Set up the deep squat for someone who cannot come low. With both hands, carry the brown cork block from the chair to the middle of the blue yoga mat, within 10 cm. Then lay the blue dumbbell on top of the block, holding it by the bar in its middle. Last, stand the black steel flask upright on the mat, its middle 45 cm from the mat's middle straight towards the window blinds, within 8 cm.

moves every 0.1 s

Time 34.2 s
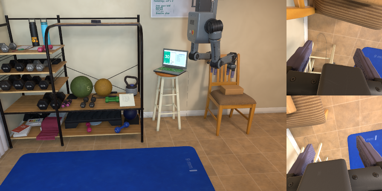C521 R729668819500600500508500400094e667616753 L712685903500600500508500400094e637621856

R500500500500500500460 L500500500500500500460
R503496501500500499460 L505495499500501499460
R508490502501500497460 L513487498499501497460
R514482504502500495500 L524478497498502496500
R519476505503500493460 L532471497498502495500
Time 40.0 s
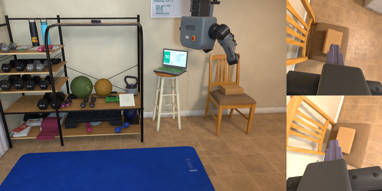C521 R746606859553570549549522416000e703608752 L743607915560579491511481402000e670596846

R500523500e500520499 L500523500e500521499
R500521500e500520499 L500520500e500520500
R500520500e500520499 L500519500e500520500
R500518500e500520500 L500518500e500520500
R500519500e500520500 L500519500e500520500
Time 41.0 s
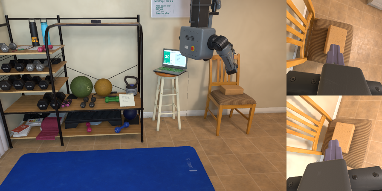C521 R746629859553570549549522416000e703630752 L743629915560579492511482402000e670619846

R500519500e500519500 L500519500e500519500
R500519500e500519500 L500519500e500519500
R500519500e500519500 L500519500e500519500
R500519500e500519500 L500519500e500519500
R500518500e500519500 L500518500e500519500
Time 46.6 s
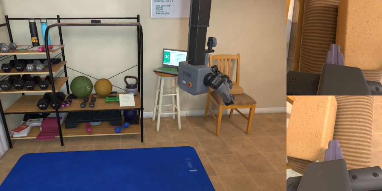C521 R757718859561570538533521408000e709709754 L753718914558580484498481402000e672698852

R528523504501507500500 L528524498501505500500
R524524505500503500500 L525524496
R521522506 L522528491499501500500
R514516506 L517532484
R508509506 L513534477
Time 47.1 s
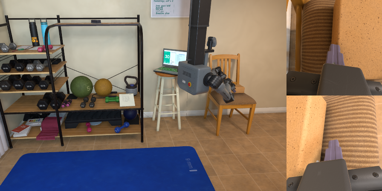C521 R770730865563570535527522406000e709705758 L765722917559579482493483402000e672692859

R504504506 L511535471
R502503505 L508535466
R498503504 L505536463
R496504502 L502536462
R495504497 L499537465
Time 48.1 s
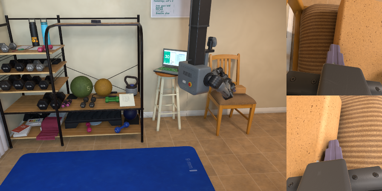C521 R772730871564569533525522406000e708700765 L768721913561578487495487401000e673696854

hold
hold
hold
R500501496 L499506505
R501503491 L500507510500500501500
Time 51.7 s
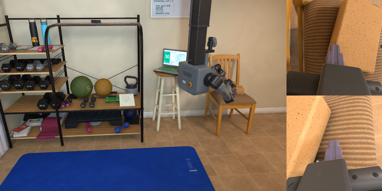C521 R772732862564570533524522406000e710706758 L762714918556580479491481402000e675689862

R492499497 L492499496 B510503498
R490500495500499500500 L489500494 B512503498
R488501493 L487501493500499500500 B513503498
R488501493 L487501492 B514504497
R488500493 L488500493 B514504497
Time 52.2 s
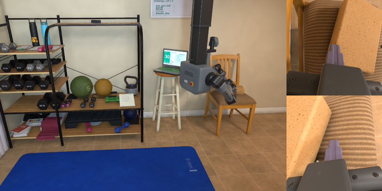C521 R772731862564570533524523406000e715709757 L762714918557580479491481402000e681694859

R490500495 L489500495 B512503498
R491500496500499500500 L490500495 B511503498
R491501495 L491502494 B509503498
R493502495 L493501496 B507502499
R496501498 L495500498500499500500
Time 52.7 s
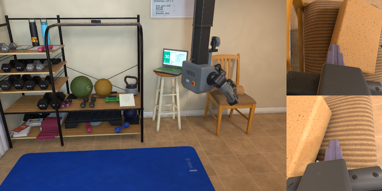C521 R772731862564569533525523406000e719712757 L763714918556580479490481402000e685697858

R498500500 B501500500
hold
hold
hold
hold
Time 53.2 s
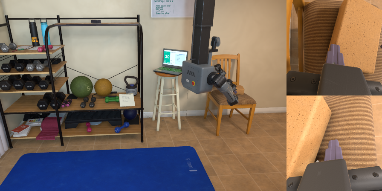C521 R772731862564570533525523406000e720712757 L762714918557580479491481402000e685698857

R499499506501502500500 L511504503500503502500
R498499511502504499500 L523509505501505504500
R498497515503506498500 L529512507501507505500
R499497515503507499500 L529515507501508505500
R500498513501507499500 L525519502501509503500
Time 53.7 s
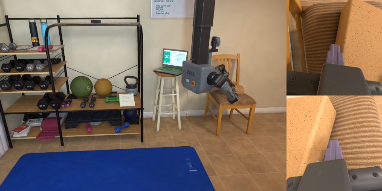C521 R771730868567567530517526405000e720707763 L774720920548584475482481403000e686689870

R502499509500508500500 L519522496500509501500
R502499507500508500500 L514522492500508501500
R503500508500506500500 L510519490500506500500
R504501511500503500500 L505511488500504499500
R504500512 L501505487
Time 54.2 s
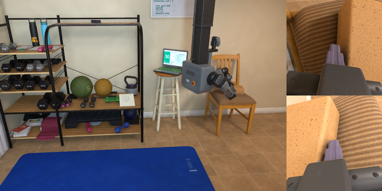C521 R773730873571567522506526404000e719701773 L781730916543584468469481407000e686679879

R503501512 L499503485
R503501514 L499502484
R502501513 L500503484
hold
R501500512502497500500
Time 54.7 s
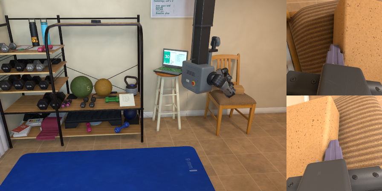C521 R774730875572567519503524403000e717698777 L780729915545584471471483406000e686686874

L501504484
hold
hold
R501489512502496498500 L501493484496503501500
R502479510502495496500 L501483483496502499500
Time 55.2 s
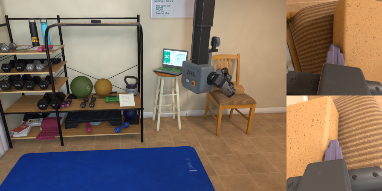C521 R774730875572567517502522402000e717698778 L780728915546584471471483406000e686686873

R507474505503491496500 L503482478497498498500
R513477496503487497500 L504488470497494499500
R518482487503482498500 L506494460496490500500
R520486483504479499500 L506497455496486500500
R521487483504478500500 L506497454497485500500
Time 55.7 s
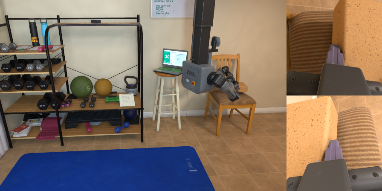C521 R783722865569565531523522405000e724705762 L781720905554582481491484402000e686696858

R520486485503477500500 L507496455497485500500
R520486487503477499500e485520486 L508495456497485500500
R520486487504478499500e485514496 L509494455498485499500
R519486487504479500500e487508506 L510494454498486499500
R515489489503479500500 L510494456498487499500
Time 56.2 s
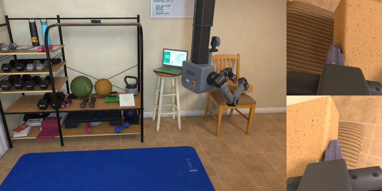C521 R797718850554565553553522418000e718714754 L782717887556583500524483404000e679708848

R509491495503483500500 L509495463498490498500
R504492502503487500500 L508495472498494498500
R498493508503491500500 L507497481498498498500
R494495512
hold
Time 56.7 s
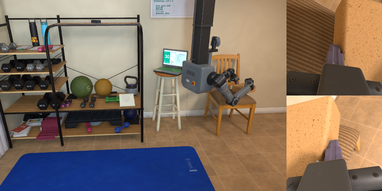C521 R803716844545565561565523427000e718713757 L783715879556582507538482409000e676711848

L507498488
hold
hold
hold
hold
B499500500
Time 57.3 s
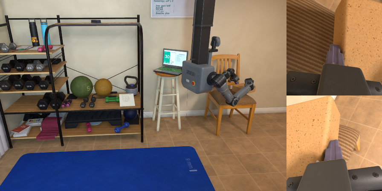C521 R803716844545565561565523427000e718713757 L783715879556582507537482409000e677711848

B496500500
B492500500
B488499500
B485499500
B481499500
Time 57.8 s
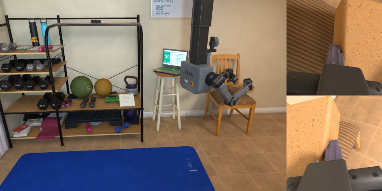C521 R798716841545565561565523427000e714713754 L778715876556582507537482409000e672711846

B477499500
B473499500
B470498500
B467498500
B463498500
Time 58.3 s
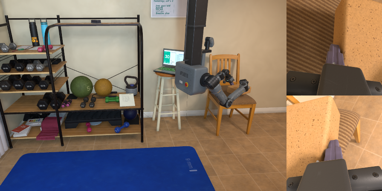C521 R783716833545565561565523427000e700713747 L763715869556582507537482409000e658711838

B460498500
B457498501
B454498501
B451498500
B448497500
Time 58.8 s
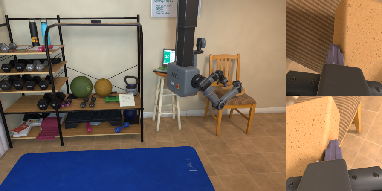C521 R760716822545565561565523427000e678713736 L740715857556582507537482409000e636711827

B446497500
B443497500
B440497500
B439497500
B437497500
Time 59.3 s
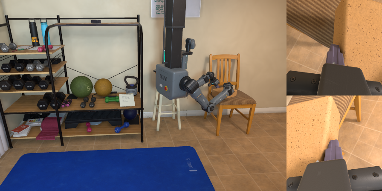C521 R731716806545565561565523427000e649713721 L711715842556582507537482409000e607711812

B434497500
B433497500
B431496501
B430496501
B429496500
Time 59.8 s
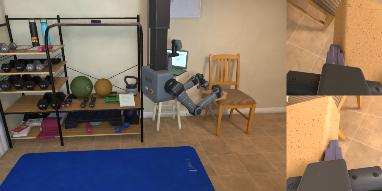C521 R696716789545565561565523427000e615713703 L676715824556582507538482409000e573711794

B428497500
B428497500
B427496500
B426496500
B426496500
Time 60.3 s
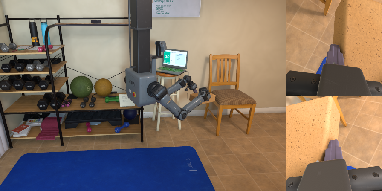C521 R660716770545565561565523427000e579713684 L640715805556582507538482409000e537711775

B427496500
B427496501
B427496501
B427497500
B428497500
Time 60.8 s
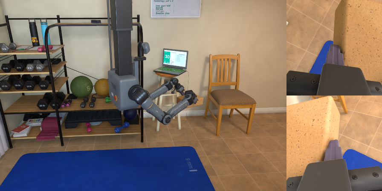C521 R623716751545565561565523427000e543713665 L603715786556582507538482409000e500711756

B430496500
B431496500
B432497500
L508498489 B434497500
B436497501
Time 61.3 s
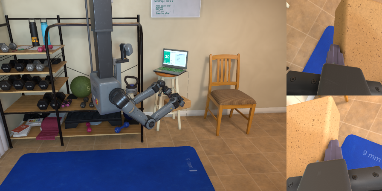C521 R589716733545565561565523427000e508713647 L569715768556582507538482409000e466711738

B438497501
B439497500
B441497500
B444497500
B447497500
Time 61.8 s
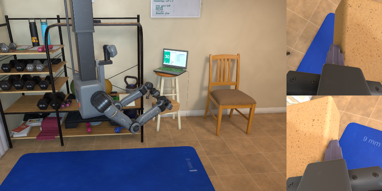C521 R560716717545565561565523428000e479713631 L540716752556582507538482409000e436711722

B450497500
B453498500
B455498500
B458498500
B462498500
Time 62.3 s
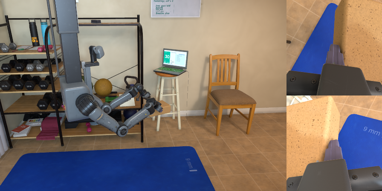C521 R537716705545565561565523428000e455713619 L517716741556582507538482409000e413711710

B465498500
B468498500
B472498500
B476499501
B479499501
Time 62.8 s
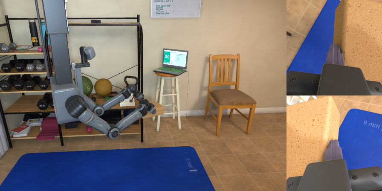C521 R523716698545565561565523428000e440713611 L503716733556582507538482409000e398711702

B482499500
B486499500
B491500500
B494500500
hold
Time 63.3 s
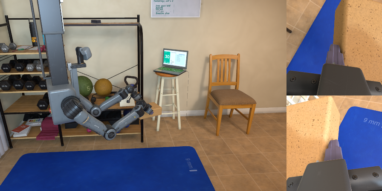C521 R518716695545565561565523428000e434713608 L498715730556582507538482409000e392711699

hold
hold
hold
hold
hold
